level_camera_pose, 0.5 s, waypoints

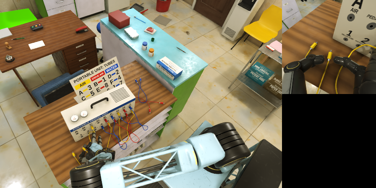R -264 1266 431, -63 67 39, 47 -7 88, 25, tips 0 -25 158, 30 125 157, 0 23 160, -30 124 157. Base. Camera 1303, 8 80 59, 100 -9 0
R434817358437567539547493588025t500500500i500500500m500500500r500500500 B500500500

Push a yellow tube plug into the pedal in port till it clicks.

R432822360434555551551483584025t500500499i500499500m500501500r500499501
